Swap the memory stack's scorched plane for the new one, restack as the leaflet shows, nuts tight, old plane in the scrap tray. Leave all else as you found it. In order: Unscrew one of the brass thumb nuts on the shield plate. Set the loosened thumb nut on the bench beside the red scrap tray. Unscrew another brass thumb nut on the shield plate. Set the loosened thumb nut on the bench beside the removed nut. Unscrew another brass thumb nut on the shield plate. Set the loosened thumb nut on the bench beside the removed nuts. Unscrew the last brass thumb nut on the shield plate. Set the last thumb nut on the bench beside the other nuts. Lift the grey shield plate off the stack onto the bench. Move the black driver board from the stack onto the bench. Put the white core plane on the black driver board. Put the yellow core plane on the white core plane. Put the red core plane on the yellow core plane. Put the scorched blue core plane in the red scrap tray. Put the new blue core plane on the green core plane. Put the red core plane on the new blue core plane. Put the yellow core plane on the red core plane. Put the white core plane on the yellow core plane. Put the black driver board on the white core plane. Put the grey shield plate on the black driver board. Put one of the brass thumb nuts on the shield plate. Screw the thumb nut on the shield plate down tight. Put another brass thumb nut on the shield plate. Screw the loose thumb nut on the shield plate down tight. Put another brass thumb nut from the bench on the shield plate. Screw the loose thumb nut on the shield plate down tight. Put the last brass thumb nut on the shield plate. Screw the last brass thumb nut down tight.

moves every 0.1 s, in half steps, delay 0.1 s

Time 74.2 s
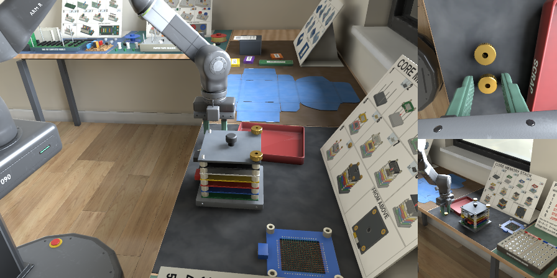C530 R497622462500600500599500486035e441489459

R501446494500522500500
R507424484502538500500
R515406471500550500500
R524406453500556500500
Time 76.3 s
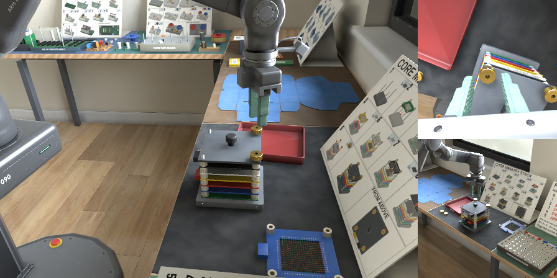C530 R521587421500600500528500404035e441483433

R498528498
R500516498
R498504500
R498498500
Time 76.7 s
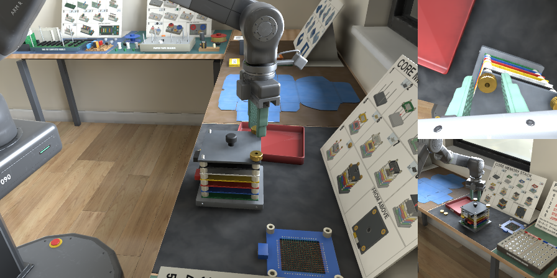C530 R521592421500600500528500404035e443485433

R498498500500500500465
hold
hold
hold
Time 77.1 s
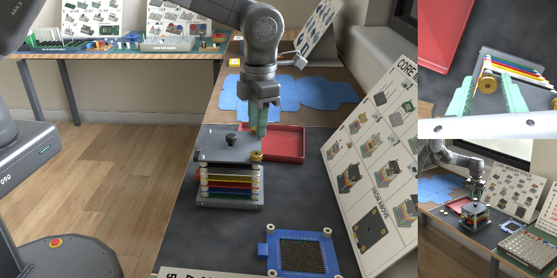C530 R521593421500600500528500404024e443485433

hold
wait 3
R498498498500450500500
R498498498500400500500
R498498498500384500500
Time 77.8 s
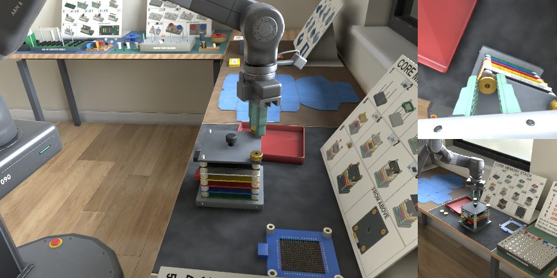C530 R521593421500600500551500414024e443485433

R498498498500382500500
R498498498500382500500
R500498498500382500500
R500498498502380500500
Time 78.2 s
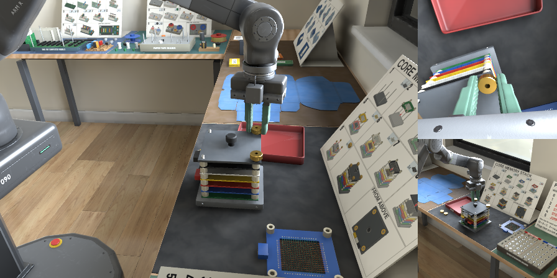C530 R521592421500600500597500475024e443485433

R500498498502380500500
R500498498500382500500
R500498498500382498500
R500498498500382498500
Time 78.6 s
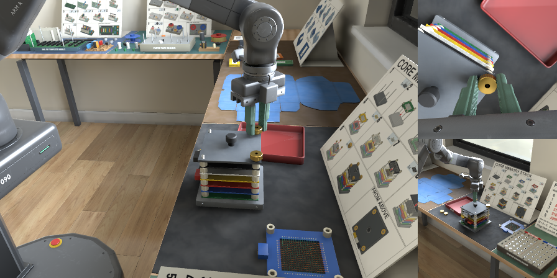C530 R520592421500600500580500560024e443485433

R502498498500382498500
R502498500500382500500
R502498500500382500500
R502498500502380498500
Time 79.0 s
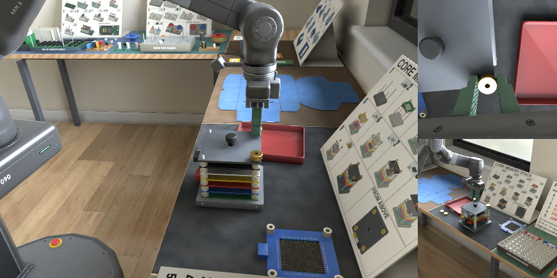C530 R520592421499600500492500600024e443485433

R502498500502380498500
R500498500502382500500
R500498500502382500500
R500498500502382500500
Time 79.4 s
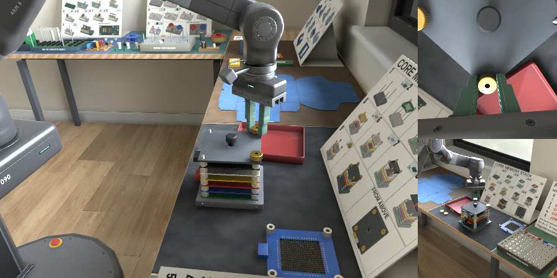C530 R520592420500600500417500556024e443485433

R500498502500382500500
R500498502500382500500
R500498502502380500500
R500498500502380500500
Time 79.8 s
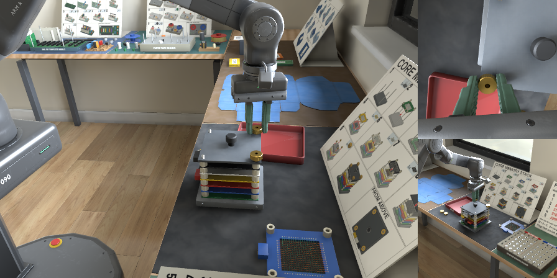C530 R521592420500600500405500470024e443485433

R498498500500382500500
R498498500500382500500
R498498500500390500500
R498498500502432500500
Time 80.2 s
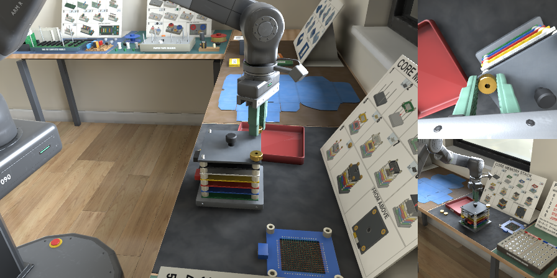C530 R521592421500600500464499407024e443485433

R498498500502476500500
hold
hold
R498498500500502500510
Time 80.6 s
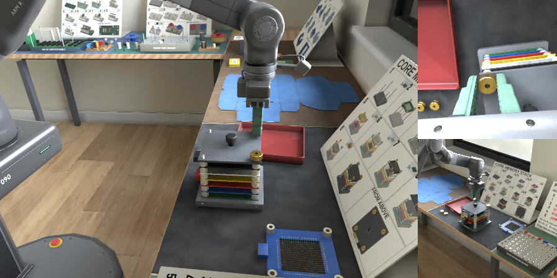C530 R521592421500600500483500401024e443485433

R498498500500512500507
R498498500500552500500
R498498500500594500500
R498498498500614500500
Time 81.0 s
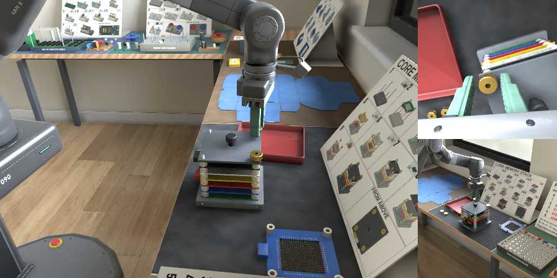C530 R521592421499600500448500415031e443485433

R498498498500618498500
R498498498500618498500
R498498500500618500500
R498498500500618500500
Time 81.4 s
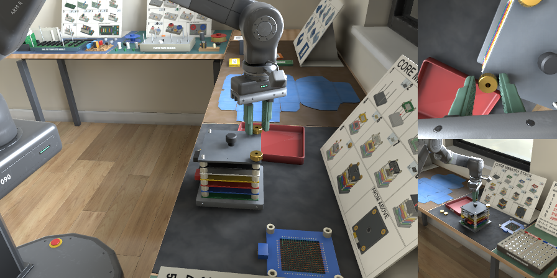C530 R521592421500600500401500488031e443485433

R498498498500616500500
R498498498500616500500
R498498498500618500500
R498498500500618500500
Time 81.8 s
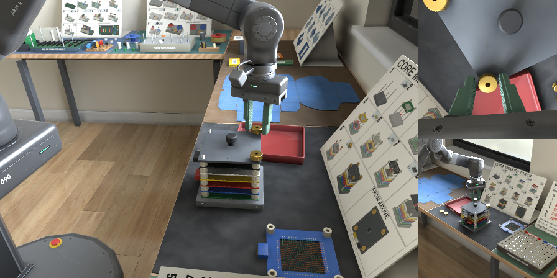C530 R521592421500600500428500569031e443485433

R498498500500618500500
R498500500500618500500
R498500498500618500500
R498498498500618500500
